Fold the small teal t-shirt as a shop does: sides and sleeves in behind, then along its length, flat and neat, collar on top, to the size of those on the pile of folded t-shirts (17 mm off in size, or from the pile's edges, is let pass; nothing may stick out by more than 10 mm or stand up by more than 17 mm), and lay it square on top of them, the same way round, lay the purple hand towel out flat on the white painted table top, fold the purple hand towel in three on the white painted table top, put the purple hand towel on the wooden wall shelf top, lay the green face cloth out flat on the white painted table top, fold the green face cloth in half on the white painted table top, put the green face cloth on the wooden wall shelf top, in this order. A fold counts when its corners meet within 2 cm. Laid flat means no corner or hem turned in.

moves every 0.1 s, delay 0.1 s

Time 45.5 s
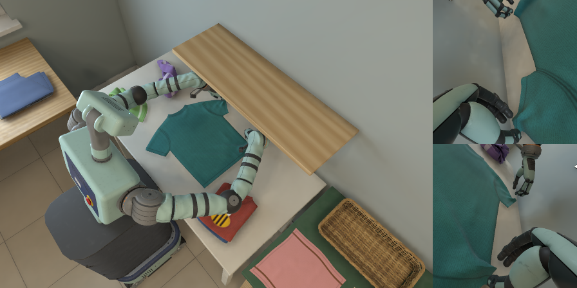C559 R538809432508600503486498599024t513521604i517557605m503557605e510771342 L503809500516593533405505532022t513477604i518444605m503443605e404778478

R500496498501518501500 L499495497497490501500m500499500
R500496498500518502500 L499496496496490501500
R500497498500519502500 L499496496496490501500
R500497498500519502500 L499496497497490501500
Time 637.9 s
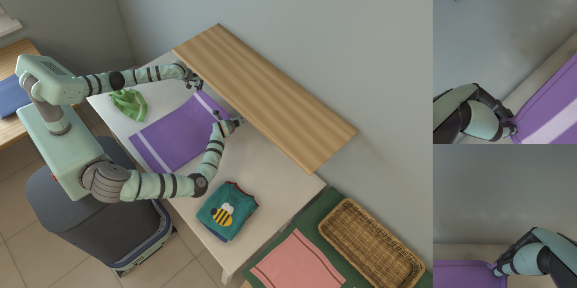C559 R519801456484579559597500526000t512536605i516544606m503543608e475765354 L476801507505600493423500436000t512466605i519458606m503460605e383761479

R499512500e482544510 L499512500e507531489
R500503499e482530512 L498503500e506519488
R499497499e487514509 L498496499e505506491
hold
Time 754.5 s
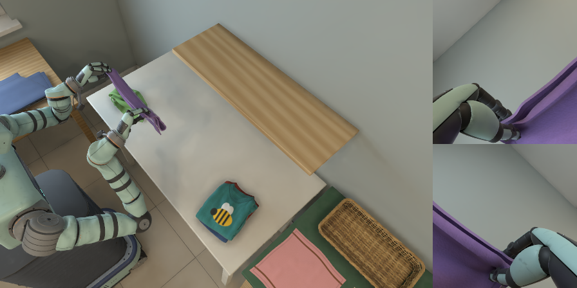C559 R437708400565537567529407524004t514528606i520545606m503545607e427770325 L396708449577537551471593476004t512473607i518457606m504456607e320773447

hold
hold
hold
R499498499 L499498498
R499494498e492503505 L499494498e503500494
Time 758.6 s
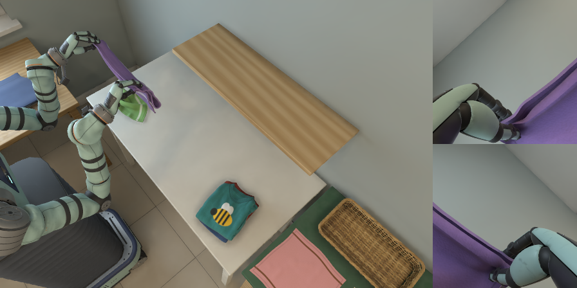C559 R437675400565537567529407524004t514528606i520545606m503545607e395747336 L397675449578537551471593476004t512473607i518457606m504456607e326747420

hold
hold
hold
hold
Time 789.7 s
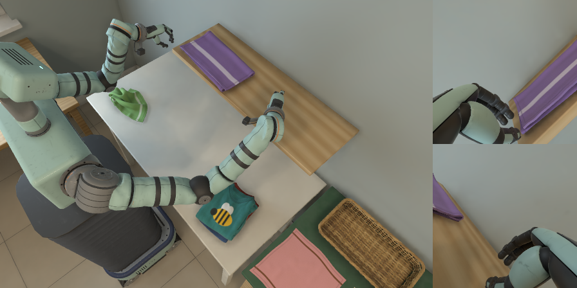C559 R546708409515585551536447577030t513518605i518560606m503561606e478721334 L449700478537590523431543442015t513474605i518447606m504447605e376734460

B460529499
B454533499
B451536499
B449537499
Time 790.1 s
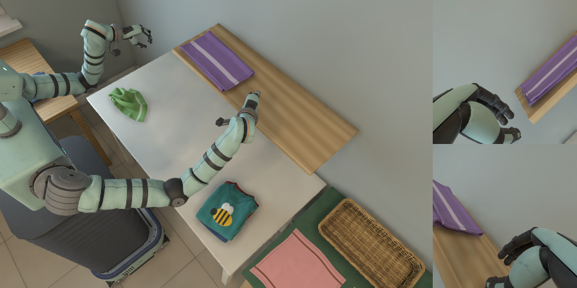C559 R525706407516585551535447577030t513518605i518560606m503561606e461722332 L428699476538590523431544443015t513474605i518447606m504447605e359734459

B450536499
B452535499
B456532499
B463527500
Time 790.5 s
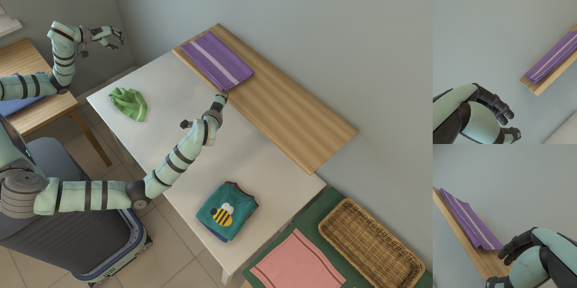C559 R495706405516585551536447577030t513518605i518560606m503561606e428721331 L398699474538590522430544443015t513474605i518447606m504447605e327733457

B471521500
B480514499
B489507499
hold
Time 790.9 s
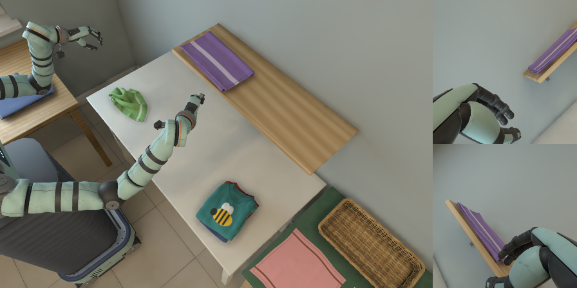C559 R480706404516585551536447577030t513518605i518560606m503561606e416721330 L383699473538590522431544443015t513474605i518447606m504447605e315733456

hold
hold
hold
hold
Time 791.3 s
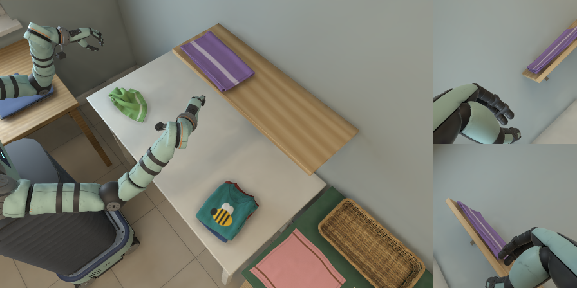C559 R482707403515585551536447577030t513518605i518560606m503561606e416721329 L386699473538590522430543443015t513474605i518447606m504447605e315733456

hold
hold
hold
hold
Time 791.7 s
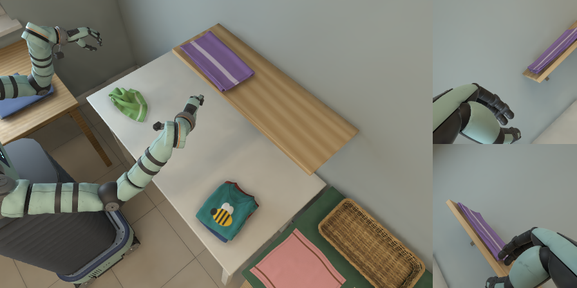C559 R481706403516585551536447577030t513518605i518560606m503561606e416721329 L384699473538590522430544443015t513474605i518447606m504447605e315733456

R499501500 L499501500e501503498
R498506500e503505495 L498506500e505511493
R498513500e505511491 L498513500e509519490
R498519499e505517492 L499519500e510525489
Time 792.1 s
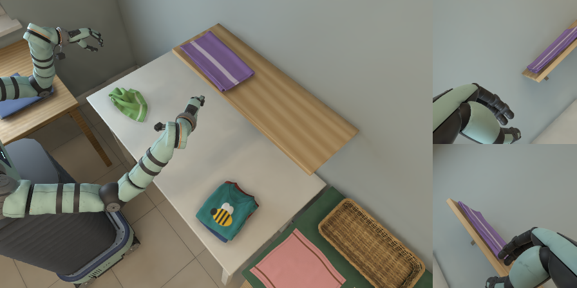C559 R481709403516585551536447577030t513518605i518560606m503561606e417724327 L384701473538590522430544443015t513474605i518447606m504447605e317738453

R499524500e504520492 L499524500e509529489
R500523501e505520494 L500524500e509528490
R499521500e505521495 L499522500e510526491
R498518500500500500500e505520496 L498519500500500500500e511524491
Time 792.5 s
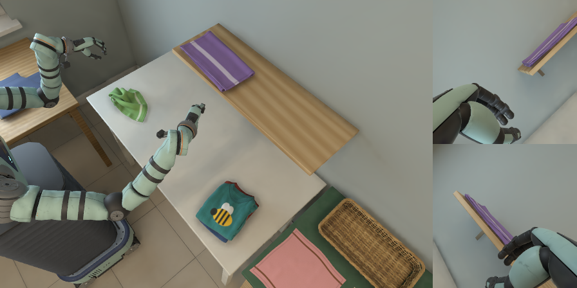C559 R481721404516585551536447577030t513518605i518560606m503561606e419734323 L385713473538590522430543443015t513474605i518447606m504447605e321751448

R498517500e505519497 L498518500e512522491
R498517500e505519497 L498517499e512521491
R498518500e505519496 L498518500e511522491
R498517500e506518495 L499518500e512521490
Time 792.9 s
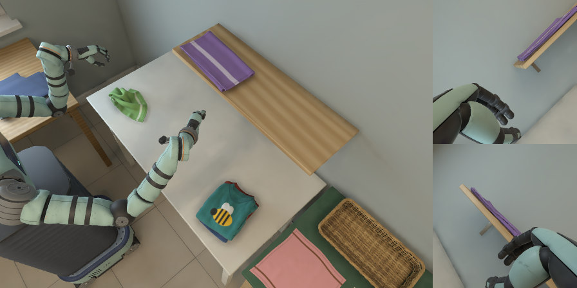C559 R481730404516585551536447577030t513518605i518560606m503561606e421743321 L385722473538590522430543443015t513474605i518447606m504447605e326761443

R498517500e506518495 L499518500e513521488
R498517499e506518495 L498517500e515520487
R498515499e507517494 L497515499e517518484
R498510499e508513494 L497511499e521514482
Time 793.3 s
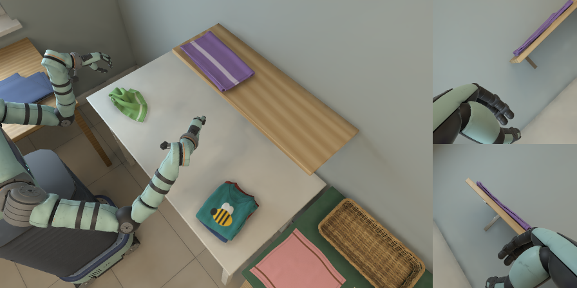C559 R481738403516585550536448577030t513518605i518560606m503561606e424751317 L385730473538590522430543443015t513474605i518447606m504447605e333770437

R497503500e507506494 L498505499e519506482
R497498500e504499496 L498499499e511500487
Le502499495
hold
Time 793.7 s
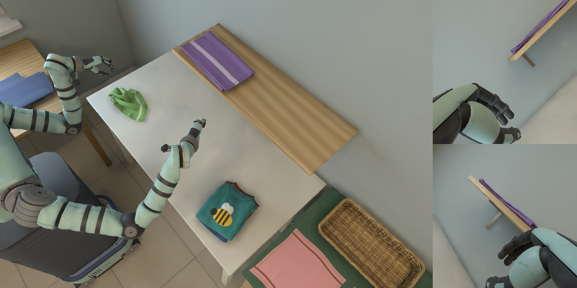C559 R481740403516585551536447577030t513518605i518560606m503561606e426752315 L385732473538590522430543443015t513474605i518447606m504447605e339771431

hold
hold
R493505505499499500500t500496500i500504500m500503500 L498505504t500504500i500496500m500496500e493506509
R485510510498498500500t500493500i500507500m500507500 L496511508499500502500t500510500i500490500m500491500e487510516
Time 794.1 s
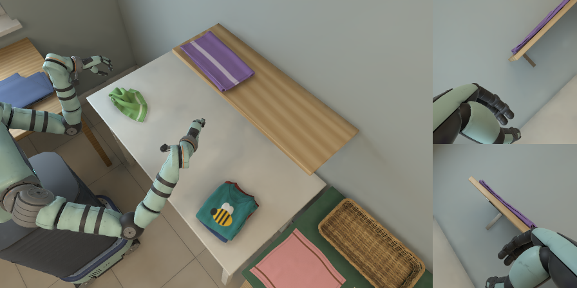C559 R481740404516585551536447577030t513518605i518560606m503561606e425752315 L384733473538590522430543443015t513474605i518447606m504447605e338772432

R477515516497497500500 L494516513498500503500t500514500i500486500m500486500e482512523
R470519521496497500500 L492520517498500503500e476515528
R466522523496496500500 L492523519498500503500e472515530
R466523524495496500500 L492524519498500504500e468513531
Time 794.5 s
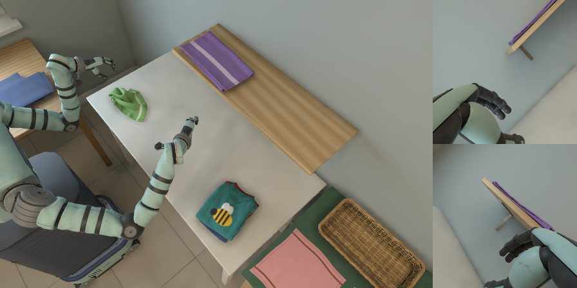C559 R470748411514587547533451581043t513512605i518567606m503567606e424757317 L382741479534592520429539442041t512487605i518434606m504434605e328778443

R466524524495496501500 L492524519498500504500e466511531
R466523524495495501500 L492524519497500504500e464508531
R465523524495495501500 L492525518497500504500e467506526
R465523524496496500500 L492524519498500503500e473506516
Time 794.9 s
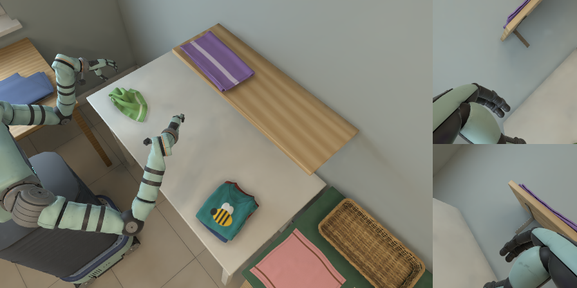C559 R455759421510591541527458587043t513512605i518567606m503567606e422762322 L379752487527595517426532440044t512488605i518433606m504432605e314782455

R466524524496496500500 L492524519498500503500e480506508
R466524524495495501500 L493524518497499504500e483505505
R466524523495495501500 L493524518498499504500
R466523523495496500500 L493524518498500504500
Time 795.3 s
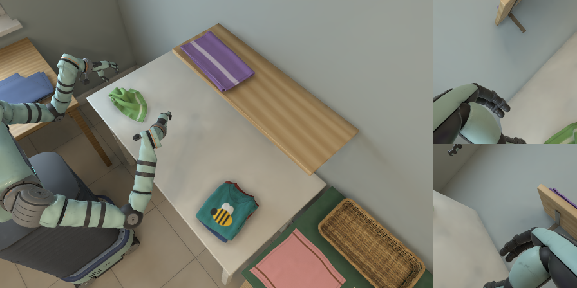C559 R440771432507593535522464591043t513512605i518567606m503567606e418767330 L376764496521597514425525439044t512488605i518433606m504432605e305784458

R466523523495496500500 L492525518498500504500
R466524524496496501500 L492524518498500504500
R466524524496496501500 L492524519498500504500
R466523523496496500500 L493524518498500504500
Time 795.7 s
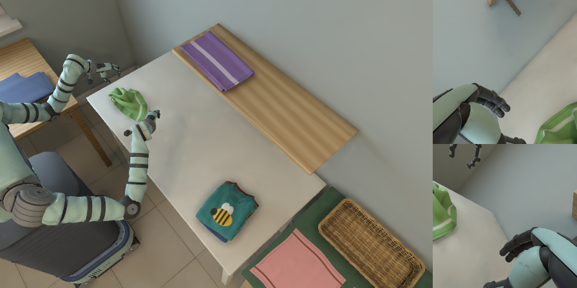C559 R425782443505596529516471594043t513512605i518567606m503567606e414771340 L373775504515598511424518438044t512488605i518433606m504432605e299785460

R467522522496496500500 L493523517498499504500
R469520520496496501500 L494521516498499503500
R475516516497497501500 L495516512499500503500
R483511511498498500500 L496511508500500502500
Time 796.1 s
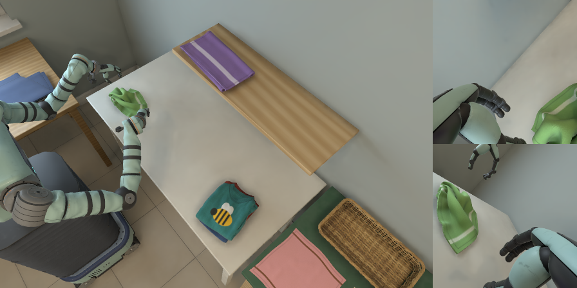C559 R411792452502597522511477597043t513512605i518567606m503567606e408774349 L370786512510599507423512437044t512488605i518433606m504432605e296785461

R491505505 L498505504
R497500500
R500498498500500500500
hold
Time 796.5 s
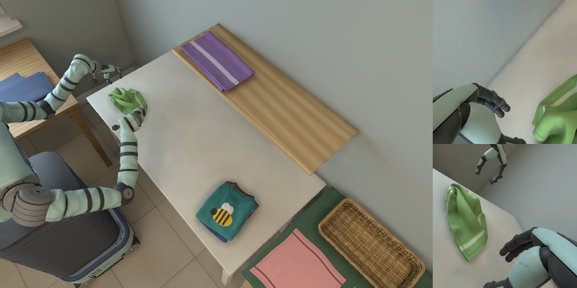C559 R408795455502598521510479597043t513512605i518567606m503567606e407774351 L369788514508599507423511437044t512488605i518433606m504432605e295785462

hold
hold
L500498498
R500499498
hold
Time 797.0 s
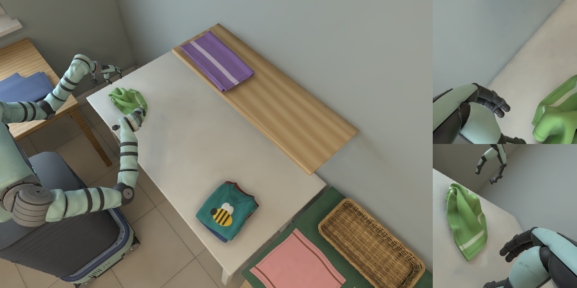C559 R408795454502598521510479597043t513512605i518567606m503567606e407774351 L369788514508599507423511437044t512488605i518433606m504432605e295785462

hold
hold
B501504500
B505515500
B510530500
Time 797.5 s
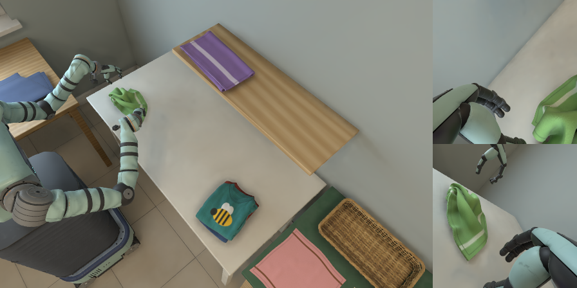C559 R408795455502598521510479597043t513512605i518567606m503567606e406774354 L369788514508599508423511437044t512488605i518433606m504432605e294785464

L497501505499500500500 B513541500
B515546500
B514545500
B511537500
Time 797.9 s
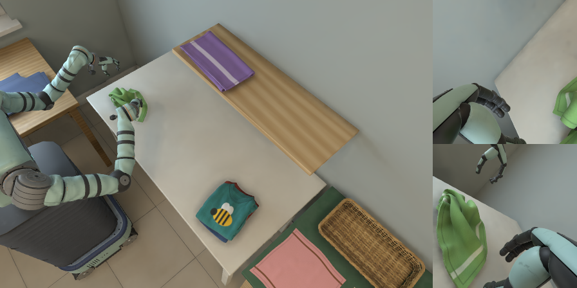C559 R401795474502598521510479597043t513512605i518567606m503567606e398774372 L362789534508599507423510437044t512488605i518433606m504432605e287785483

B507523500
hold
hold
hold
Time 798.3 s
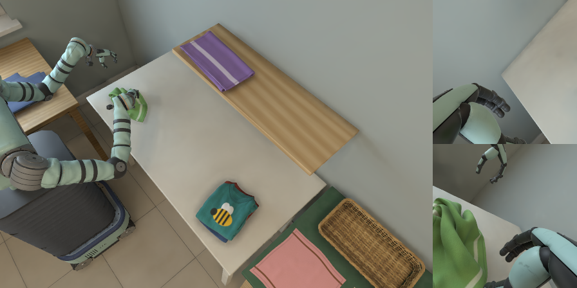C559 R397795482503598521510479597043t513512605i518567606m503567606e396774377 L358788541508599507423511437044t512488605i518433606m504432605e285785488

hold
hold
hold
hold
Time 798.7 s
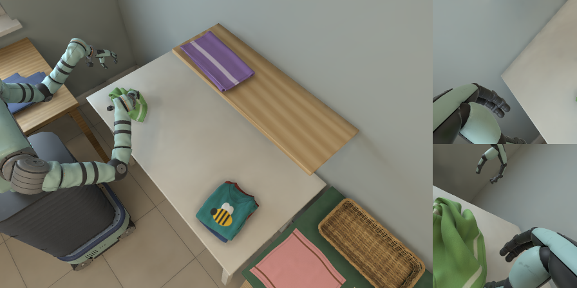C559 R397795481502598521510479597043t513512605i518567606m503567606e396774378 L359788541508599507423510437044t512488605i518433606m504432605e285785489

hold
hold
hold
R499500499499503500500
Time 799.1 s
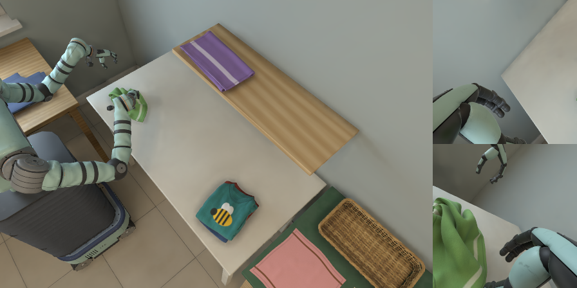C559 R398795481502598521510479597043t513512605i518567606m503567606e396774378 L359788540508599507423511437044t512488605i518433606m504432605e285785489

R499501498499508501500
R498502496499512501500
R498503495498515501500
R499503495497517501500
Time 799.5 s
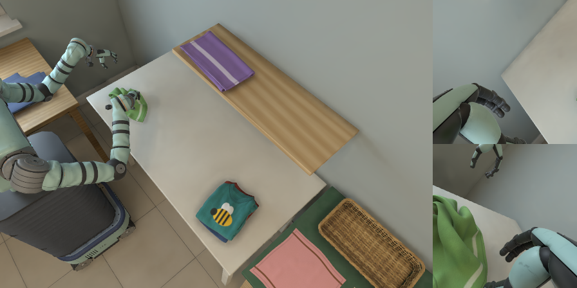C559 R397796480504598519523481595043t513512605i518567606m503567606e393777379 L359788540508599507423511437044t512488605i518433606m504432605e285785489

R499503496497518501500
R499504496498518501500
R499504495498518501500e491503508
R499504496497519501500e496498509
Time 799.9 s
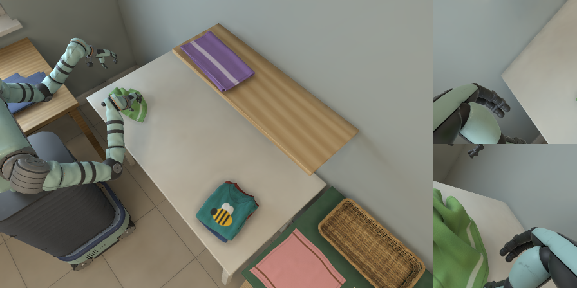C559 R397799479506599514549485586043t513512605i518567606m503567606e388780381 L359788540508599507423511437044t512488605i518433606m504432605e285785489

R499504496497519501500e497496511
R499504496497518501500e500493511
R500504497497518501500e501491511
R500504497498518502500e494496512
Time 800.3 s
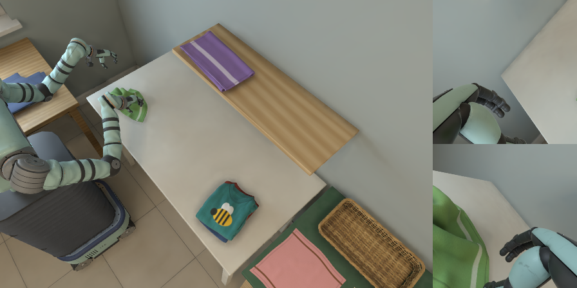C559 R397801477507599507571490569043t513512605i518567606m503567606e387778386 L359788540508599507423511437044t512488605i518433606m504432605e285785489

R500503497499518502500e487502512
R500503496499518502500
R500503497499518502500
R499504497499518502500
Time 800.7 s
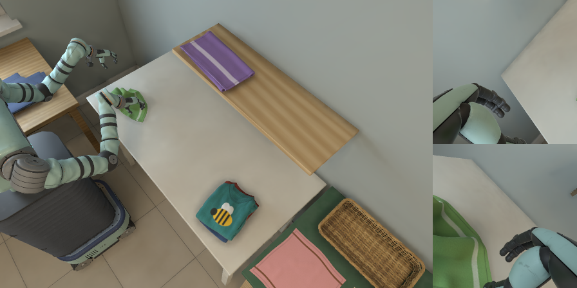C559 R397803476505600503588494547043t513512605i518567606m503567606e380779391 L359788540508599507423511437044t512488605i518433606m504432605e285785489

R500504497499519501500
R500504497500519501500e487497513
R500504497500518502500e495492512
R501503497499517502500e497490513
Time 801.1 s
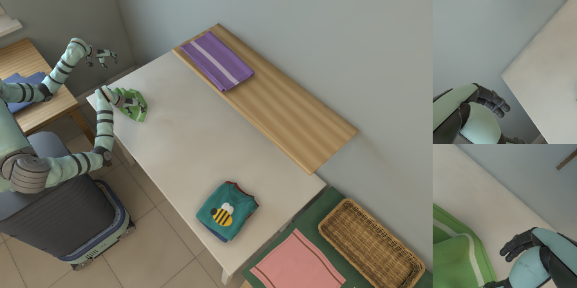C559 R397806475503600502598497520043t513512605i518567606m503567606e375778397 L359788541508599507423511437044t512488605i518433606m504432605e285785489

R501502498499516502500e497490513
R500501498500513501500
R500501498500509501500e498494507
R500500498500505500500
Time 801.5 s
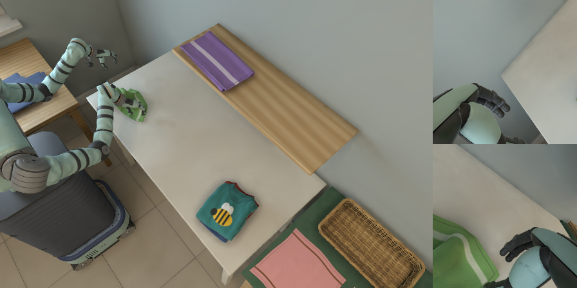C559 R398808475500600500600500498043t513512605i518567606m503567606e373776401 L359788541508599507423511437044t512488605i518433606m504432605e285785489

R500498498
R500498498500500500500
hold
hold
R498501499500501500500
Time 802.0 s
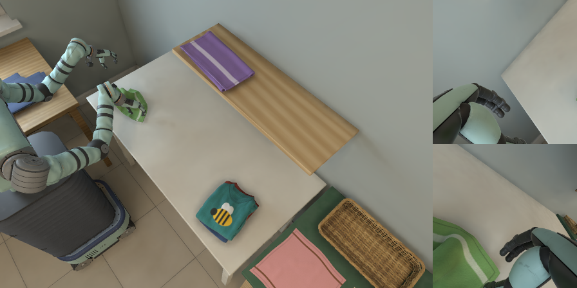C559 R398808475500600500600500495043t513512605i518567606m503567606e373775401 L359788540508599507423511437044t512488605i518433606m504432605e285785489

R497503498500502500500e502496502
R496505498500504500500e503495503
R496508498500505500500e501496504
R497510498500504501500e501497504
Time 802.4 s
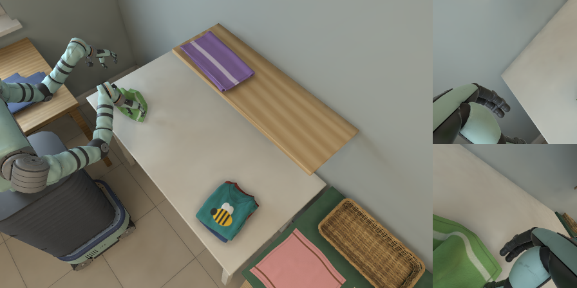C559 R397810475500600500600500490043t513512605i518567606m503567606e373774402 L359788540508599507423511437044t512488605i518433606m504432605e285785489

R499508499500503501500e502496503
R500506499e503495502
R500505498e504496501
Re503497500
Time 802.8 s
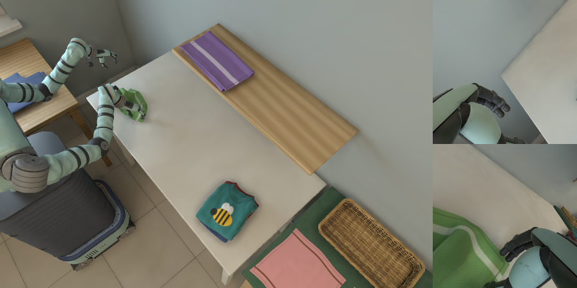C559 R396814475500600500599500487043t513512605i518567606m503567606e374773402 L359788541508599507423511437044t512488605i518433606m504432605e285785489

hold
hold
R499499499
R499500499
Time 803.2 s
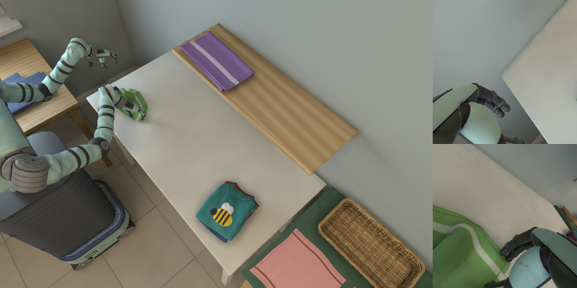C559 R396815475499600500599501487043t513512605i518567606m503567606e374773402 L359788540508599507423511437044t512488605i518433606m504432605e285785488

R500501498
R500502498
R500502498
R499502498
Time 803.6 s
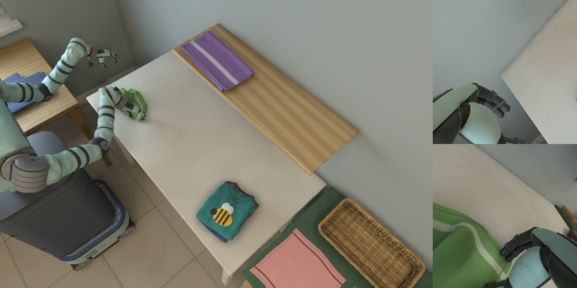C559 R396816475500600500599500487043t513511605i518567606m503567605e374773402 L359788540508599507423511437044t512488605i518433606m504432605e285785488

Rm501501500
hold
R500502499t499499500
hold
hold
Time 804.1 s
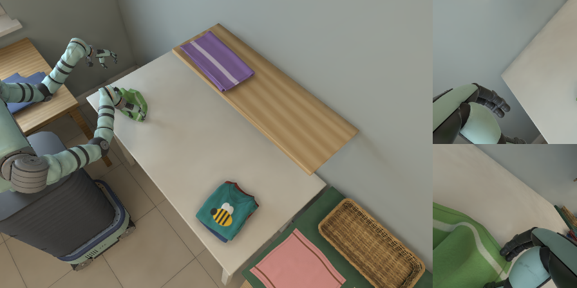C559 R396816475500600500599500487044t513511605i517567606m504567605e374773402 L359788540508599507423511437044t512488605i518433606m504432605e285785488

hold
Rt500505500i500495500m500495500
hold
Ri500495500
Rt500505500i500494500m500495500
Rt500505500i500494500m500495500
Ri500494500
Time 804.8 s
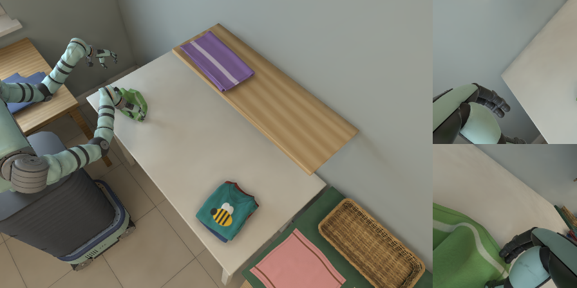C559 R396816475500600500599500487035t513515605i517563606m504562605e374773402 L359788540508599507423511437044t512488605i518433606m504432605e285785489

Rt500505500i500494500m500496501
Rt500505500i500493500m500496501
R499501498t500506500i500493500m500495500
R499502498t500506500i500493500m500494500
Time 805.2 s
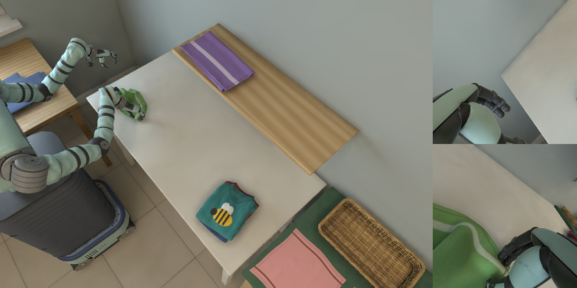C559 R396816475500600500599500487025t513519605i517557606m504557606e374773402 L359788540508599507423511437044t512488605i518433606m504432605e285785489

Rt500506500i500492500m500494500
Rt500506499i500492499m500495500
Rt500507500i500492499m500495500
Rt500506500i500492499m500495500
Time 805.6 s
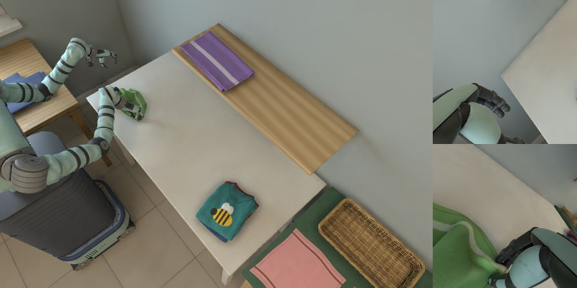C559 R396816475500600500599500487012t513525605i517549606m504550605e374773402 L359788540508599507423511437044t512488605i518433606m504432605e285785489

R499501498t500505500m500495500
Rt500508499i500494499m500495500
Rt500503499i500494498m500494499
Rt500505499i500496499m500498499
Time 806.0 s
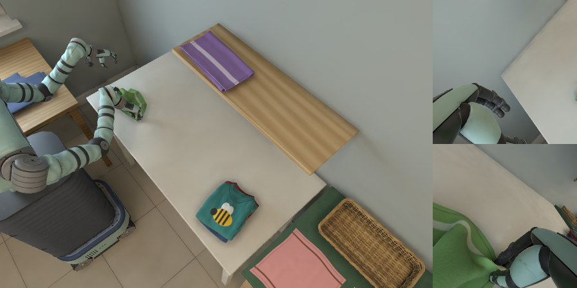C559 R396816475500600500599500487005t513527606i518543606m504545606e374773402 L359788540508599507423511437044t512488605i518433606m504432605e285785489

Rt500512497i499494498m500497498
Rt501518494i499490496m500496497
R500502499t502522492i499488495m500494497
hold
hold
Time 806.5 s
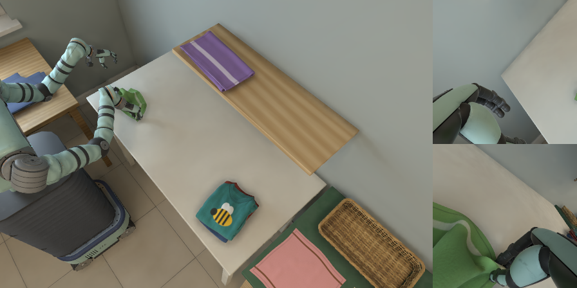C559 R396816475499600500599501487002t514529605i520542605m503545605e374773402 L358788540508599507423511437044t512488605i518433606m504432605e285785489

Rm500494497
Rm501494498
hold
hold
Rt500521492
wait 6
R499501499
hold
hold
hold
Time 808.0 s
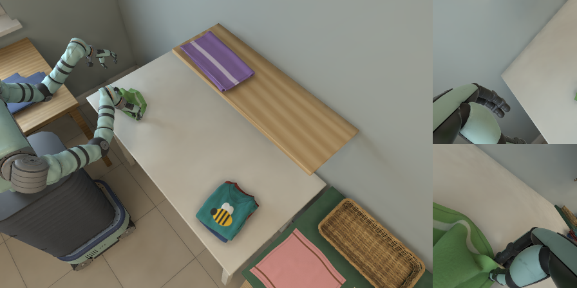C559 R396816475499600500599500487001t515529605i522541605m504544605e374773402 L358788540508599507423511437044t512488605i518433606m504432605e285785489

hold
hold
R500502499
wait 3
R500498499
R500498498e504497500
R501496498500499499500e507496499
R502492497e507497499
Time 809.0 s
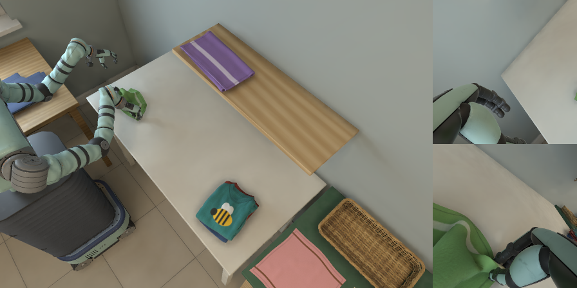C559 R396816475500600500599500487002t515529605i522541605m504544605e375772402 L359788541508599507423511437044t512488605i518433606m504432605e285785489

R502491497500499500500e505497499
R502491498501498500500
R501492498
R501494498500499500500
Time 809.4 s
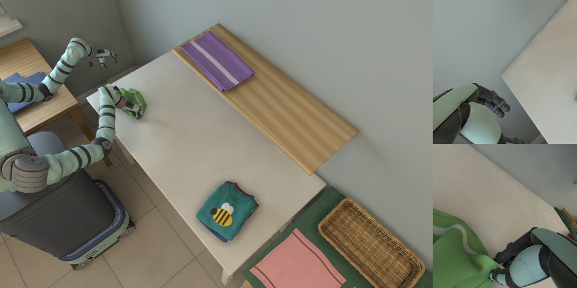C559 R397813474500600500599500489002t515529605i522541605m504544605e377772401 L359788540508599507423511437044t512488605i518433606m504432605e285785488

hold
hold
hold
R503497497500498500500 L501498496
